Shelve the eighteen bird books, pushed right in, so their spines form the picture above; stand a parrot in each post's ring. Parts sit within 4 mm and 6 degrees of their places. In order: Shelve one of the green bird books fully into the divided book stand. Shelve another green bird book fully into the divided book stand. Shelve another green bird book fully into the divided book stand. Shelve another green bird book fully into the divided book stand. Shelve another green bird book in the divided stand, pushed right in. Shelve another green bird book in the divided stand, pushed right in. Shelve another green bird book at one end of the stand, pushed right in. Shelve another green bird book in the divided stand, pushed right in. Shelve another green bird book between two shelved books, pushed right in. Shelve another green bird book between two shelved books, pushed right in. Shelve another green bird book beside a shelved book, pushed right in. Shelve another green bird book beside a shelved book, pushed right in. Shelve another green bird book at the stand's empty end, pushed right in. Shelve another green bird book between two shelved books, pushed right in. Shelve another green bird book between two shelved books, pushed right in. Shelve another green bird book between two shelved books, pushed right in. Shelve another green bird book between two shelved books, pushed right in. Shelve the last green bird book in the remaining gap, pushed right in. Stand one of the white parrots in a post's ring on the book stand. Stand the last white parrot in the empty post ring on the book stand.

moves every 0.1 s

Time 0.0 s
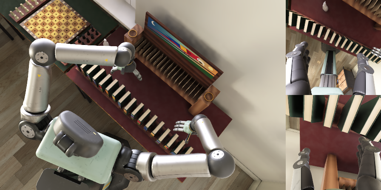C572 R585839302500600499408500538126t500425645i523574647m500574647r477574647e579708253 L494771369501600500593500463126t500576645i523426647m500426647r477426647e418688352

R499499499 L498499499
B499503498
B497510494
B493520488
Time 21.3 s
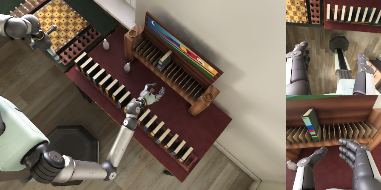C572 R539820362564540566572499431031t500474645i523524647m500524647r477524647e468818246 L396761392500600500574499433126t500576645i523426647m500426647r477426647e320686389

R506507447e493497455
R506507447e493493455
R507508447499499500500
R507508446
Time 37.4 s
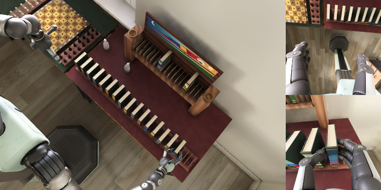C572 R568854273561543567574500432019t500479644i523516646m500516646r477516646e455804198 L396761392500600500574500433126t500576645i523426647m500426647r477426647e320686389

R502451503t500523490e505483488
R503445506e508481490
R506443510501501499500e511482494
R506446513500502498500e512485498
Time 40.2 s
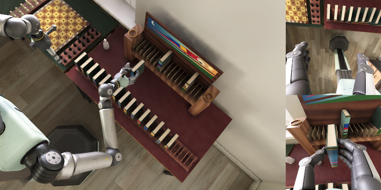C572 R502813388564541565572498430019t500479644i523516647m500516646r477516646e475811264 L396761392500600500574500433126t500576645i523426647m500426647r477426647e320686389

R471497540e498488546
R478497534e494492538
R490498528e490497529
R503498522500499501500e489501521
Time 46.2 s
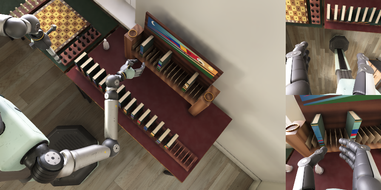C572 R511815400563540566573499431031t500475645i523524646m500524647r477524646e473812273 L395761392501600500574499433126t500576645i523426647m500426647r477426647e319686389

R510503446e502509449
R509503446499499500500e500507449
R509504447e498504449
R509503447e497501449
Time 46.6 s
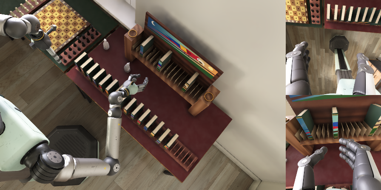C572 R515817376563541567573499432031t500475645i523524646m500524647r477524646e473815249 L395761392501600500574499433126t500576645i523426647m500426647r477426647e319686389

R509503448e496496449
R509504447e496491447
R509504448500500501500e497484448
R509504446e498477446
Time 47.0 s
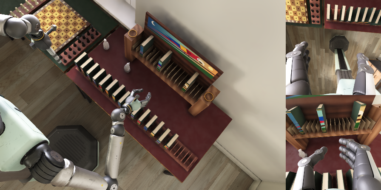C572 R518819356562541567573499432031t500475645i523524646m500524647r477524646e471810226 L396761392501600500574499433126t500576645i523426647m500426647r477426647e320686389

R508503448e499470447
R508503449e499462449
R508503451
R507503454e502447459
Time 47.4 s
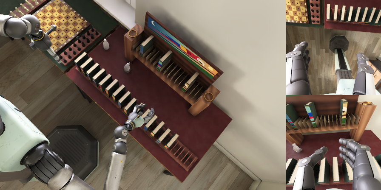C572 R522821333562541567573500432031t500475645i523524646m500524647r477524646e470793203 L396761392500600500574499433126t500576645i523426647m500426647r477426647e320686389

R506504459500499500500e498454467
R506505464e485479473
R507507464e470507477
R511511459499501500500e461520479
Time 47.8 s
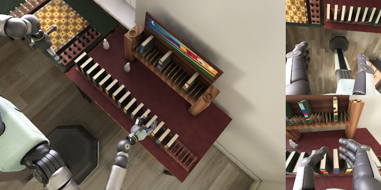C572 R526824313561542568574500433031t500475645i523524646m500524647r477524646e463783189 L396761392500600500574499433126t500576645i523426647m500426647r477426647e320686389

R515517455
R518524456
R520528460
R522531463e480516498
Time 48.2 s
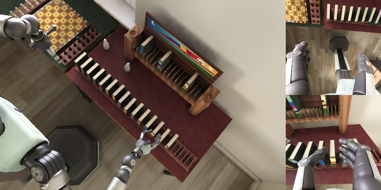C572 R534834295561542567574500433031t500475645i523524646m500524647r477524646e450788183 L395761392501600500574499433126t500576645i523426647m500426647r477426647e320686389

R523533465
R522533467
R521533467
R521530472
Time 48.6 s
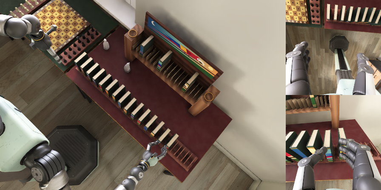C572 R544849280561542567574500433031t500475645i523524646m500524647r477524646e446793184 L396761392500600500574500433126t500576645i523426647m500426647r477426647e320686389

R519526481
R513516492
R506506500e508500504
Re506498502
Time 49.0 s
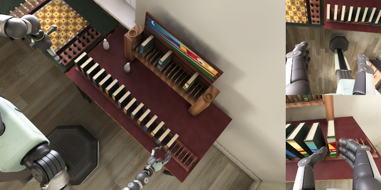C572 R551857275561542567574500433031t500475645i523524646m500524647r477524646e449795187 L396761392500600500574500433126t500576645i523426647m500426647r477426647e320686389

hold
hold
hold
hold
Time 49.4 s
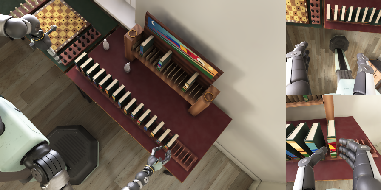C572 R551857275561542567574500433031t500475645i523524646m500524647r477524646e449795187 L396761392500600500574500433126t500576645i523426647m500426647r477426647e320686389

hold
hold
R498498501
hold
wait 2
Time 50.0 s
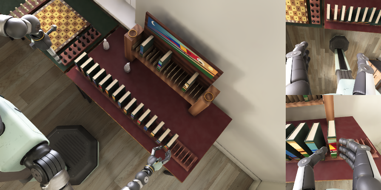C572 R550857275561542567574500432031t500475645i523524646m500524647r477524646e449795187 L396761392500600500574500433126t500576645i523426647m500426647r477426647e320686389

R505501507
R511503514
R513503515
R511502511
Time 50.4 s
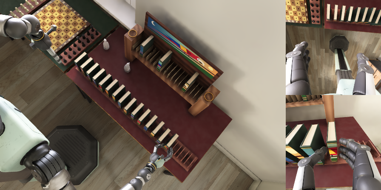C572 R555858280561542567574500432031t500475645i523524646m500524647r477524646e453798191 L396761392500600500574500433126t500576645i523426647m500426647r477426647e320686389

R506499506
R500498502
hold
hold
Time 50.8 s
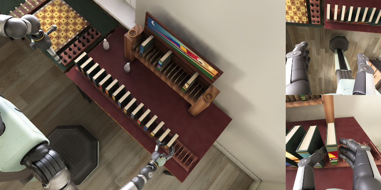C572 R556859281561542567574500432031t500475645i523524646m500524647r477524646e454799192 L396761392500600500574500433126t500576645i523426647m500426647r477426647e320686389

Rt500503499i500499500m500498500r500499500
Rt500506499i500495500m500495500r500495500
Rm500495500
Rt500505500i500495500m500495500r500495500
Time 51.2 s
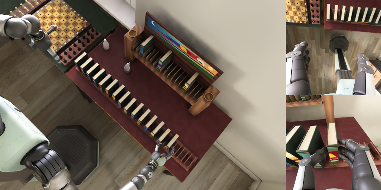C572 R556859281561542567574500432024t500478645i523520646m500520647r477521647e454799192 L396761392500600500574500433126t500576645i523426647m500426647r477426647e320686389

Rt500500501i500495500m500495500r500495500
Rt500499500i500501500m500499500r500495500
Rt500505498i500498499m500498499r500498499
Rt500516494i500494498m500493498r500495498
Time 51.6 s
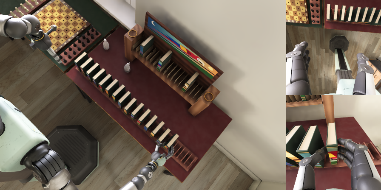C572 R556859281561542567574500432023t500477645i523519646m500518647r477517647e454799192 L396761392500600500574500433126t500576645i523426647m500426647r477426647e320686389

Rt500525489i500488496m500489495r500491496
Rt500526488i500487495m500487495r500488495
R499496500m500486495
R499482501t500524489
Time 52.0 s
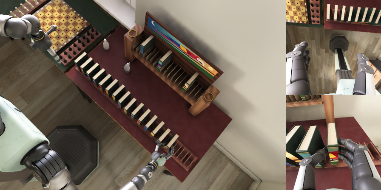C572 R556858281561542567574500432019t500481644i523518646m500518646r477518646e454799192 L396761392500600500574500433126t500576645i523426647m500426647r477426647e320686389

R501467503e506483492
R509462512
R518466523500501499500
R527476533
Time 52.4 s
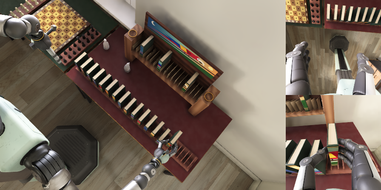C572 R561845287562542566573499432019t500481644i523518646m500518646r477518646e459793192 L395761392501600500574500433126t500576645i523426647m500426647r477426647e320686389

R529485539500501499500
R520486543500502498500
R507483546e517512530
R490481546e511510523
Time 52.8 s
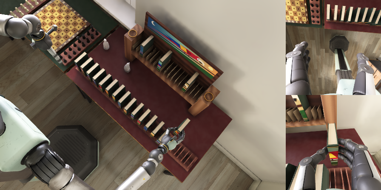C572 R571839305564541565572498431019t500481644i523518646m500518646r477518646e470798206 L396761392500600500574500433126t500576645i523426647m500426647r477426647e320686389

R478478543e506509518
R471478541e503510516
R470479541e503511517
R470480540501500500500e503512519
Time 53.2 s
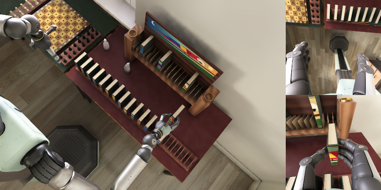C572 R562831322564541565572498430019t500481644i523518646m500518646r477518646e472802213 L395761392501600500574500433126t500576645i523426647m500426647r477426647e320686389

R470479541e503512523
R469478541e504512526
R470478540e504512529
R469479540e503513532
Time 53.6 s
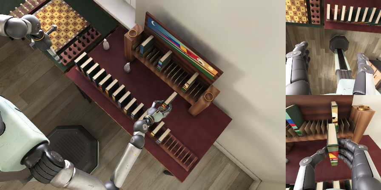C572 R548822342564541565572498430019t500481644i523518646m500518646r477518646e473807223 L396761392500600500574500433126t500576645i523426647m500426647r477426647e320686389

R469479540e503512535
R473481536e503509533
R480483532e503506531
R492489527
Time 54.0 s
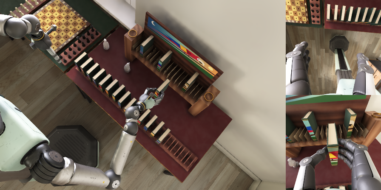C572 R538814357564541565572498430019t500481644i523518646m500518646r477518646e474811237 L396761392500600500574500433126t500576645i523426647m500426647r477426647e320686389

R503494523
R509497516
R509498512
R507499507
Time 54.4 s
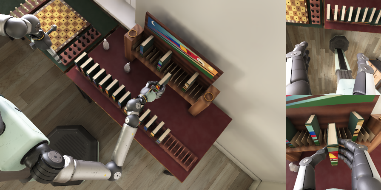C572 R540813367564541565572498430019t500481644i523518646m500518646r477518646e476811247 L396761392500600500574500433126t500576645i523426647m500426647r477426647e320686389

R503498504
R500498501
hold
hold
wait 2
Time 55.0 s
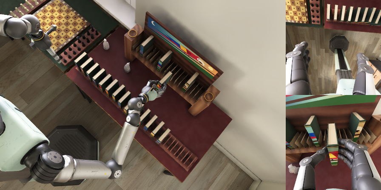C572 R541813369564541565572498431019t500481644i523518646m500518646r477518646e476811248 L396761392500600500574500433126t500576645i523426647m500426647r477426647e319686389

R500498498
hold
hold
hold
R500499502500500499500
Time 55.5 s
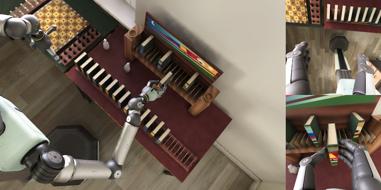C572 R542812368564541565572498431019t500481644i523518646m500518646r477518646e476811248 L396761392500600500574500433126t500576645i523426647m500426647r477426647e319686389

R502499505500500498500
R504498507
R505498508
R503499505
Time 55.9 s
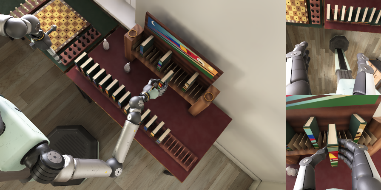C572 R544812371565540565572497431019t500481644i523518646m500518646r477517645e477811251 L396761392500600500574500433126t500576645i523426647m500426647r477426647e320686389

Rt500523490i500486495r500489497
R501499501
hold
hold
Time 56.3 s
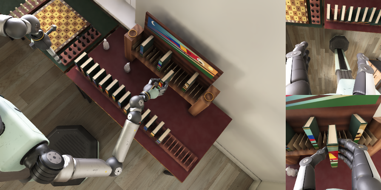C572 R544812371565540565572497431019t500481644i523518646m500518646r477517645e477810252 L395761392501600500574500433126t500576645i523426647m500426647r477426647e320686389

R497500497e502498495
R494500494
R494498494
R495497495
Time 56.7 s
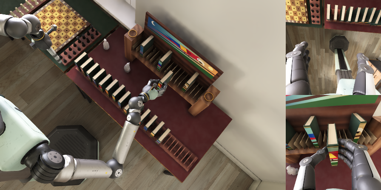C572 R543813370565540565572497431019t500481644i523518646m500518646r477518646e477810249 L396761392500600500574500433126t500576645i523426647m500426647r477426647e320686389

hold
hold
R498499499
hold
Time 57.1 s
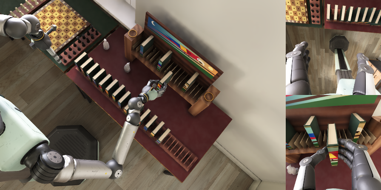C572 R542813369565540565572497431019t500481644i523518646m500518646r477518646e477810248 L396761392501600500574499433126t500576645i523426647m500426647r477426647e319686389

hold
R499498500501500499500
R500498501
R503498504501500499500
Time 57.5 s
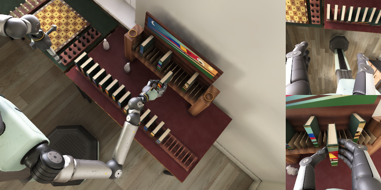C572 R543813370565539565572497431019t500481644i523518646m500518646r477518646e477810248 L396761392500600500574500433126t500576645i523426647m500426647r477426647e320686389

R505498508
R503499506
hold
hold
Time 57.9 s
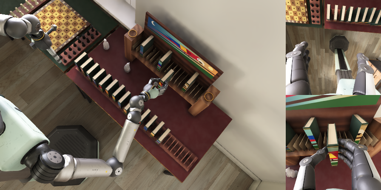C572 R544813372565539566572497431019t500481644i523518646m500518646r477518646e477810251 L396761392500600500574500433126t500576645i523426647m500426647r477426647e320686389

hold
hold
R509498509
R518499520
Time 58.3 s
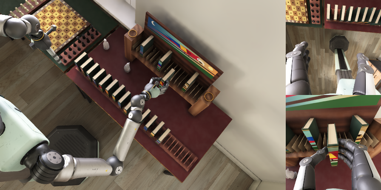C572 R547812375565539566572497431019t500481644i523518646m500518646r477518646e477810253 L395761392501600500574500433126t500576645i523426647m500426647r477426647e319686389

R521499525e506490531
R521499524e506488530
R520497524e505488531
R518498522i500485494m500486495r500488496e504488530
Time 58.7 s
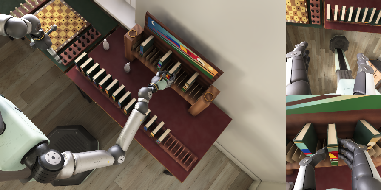C572 R557813386565539565572497431019t500481644i523518646m500518646r477518646e480805266 L396761392500600500574500433126t500576645i523426647m500426647r477426647e319686389

R514499516
R508501509
R503503504
R501503501
